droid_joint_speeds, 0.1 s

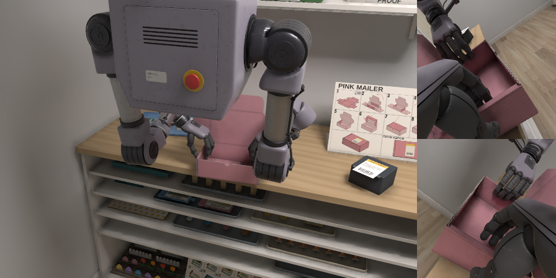R joints 6 -3 103 43 -108 -78, 392 -132 931, -5 10 -99, -6 99 10, 41, tips 15 19 124, 23 75 126, 5 75 125, -13 75 121, -34 76 109. L joints -1 -7 108 40 -102 -74, 367 97 921, -3 -16 -99, -9 98 -16, 22, tips 15 -28 124, 22 -66 125, 5 -63 125, -12 -66 122, -32 -65 110. Torso joints 680. Base. Camera -786 -328 1593, 85 29 -44, 33 -94 1

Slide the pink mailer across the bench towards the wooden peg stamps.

[0.11, -0.30, -0.43, -0.77, 0.05, -0.42, 0.53, 0.000, -0.012, 0.000, 0.000, 0.000, 0.000, 0.000, 0.000, 0.000, -0.001, 0.014, 0.000, -0.003, 0.015, 0.000, 0.00, 0.00, 0.00, 0.00, 0.00, 0.00, 0.85, 0.000, 0.000, 0.000, -0.001, 0.013, 0.000, 0.000, 0.013, 0.001, 0.006, 0.025, 0.003, 0.004, 0.022, 0.000, 0.000, 0.000, 0.000, 0.00]
